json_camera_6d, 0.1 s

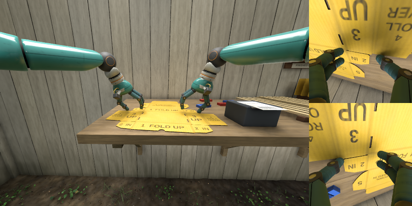R 179 24 503, -27 85 45, -96 -29 -4, 70, tips 0 -44 145, 12 43 147, -12 43 147. L -107 19 531, 34 76 56, -93 21 29, 67, tips 0 42 145, 12 -43 147, -12 -43 147. Base. Head 3 14. Camera 172, 0 -97 -24
{"right": {"position": [0.179, 0.024, 0.503], "rotation": [-0.100, 0.438, -0.893, -0.956, -0.290, -0.035], "gripper": 0.070, "thumb": [0.000, -0.044, 0.145], "index": [0.012, 0.043, 0.147], "middle": [-0.012, 0.043, 0.147]}, "left": {"position": [-0.107, 0.019, 0.531], "rotation": [-0.108, 0.619, -0.778, -0.934, 0.206, 0.293], "gripper": 0.067, "thumb": [0.000, 0.042, 0.145], "index": [0.012, -0.043, 0.147], "middle": [-0.012, -0.043, 0.147]}, "base": [0.000, 0.000, 0.000], "head": [0.054, 0.240]}

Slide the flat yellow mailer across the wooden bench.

{"right": {"position": [0.163, 0.035, 0.486], "rotation": [-0.090, 0.430, -0.898, -0.954, -0.295, -0.046], "gripper": 0.071, "thumb": [0.000, -0.044, 0.146], "index": [0.012, 0.043, 0.147], "middle": [-0.012, 0.043, 0.147]}, "left": {"position": [-0.124, 0.028, 0.509], "rotation": [-0.091, 0.612, -0.786, -0.936, 0.218, 0.278], "gripper": 0.071, "thumb": [0.000, 0.045, 0.145], "index": [0.012, -0.043, 0.147], "middle": [-0.012, -0.043, 0.147]}, "base": [0.000, 0.000, 0.000], "head": [0.054, 0.240]}
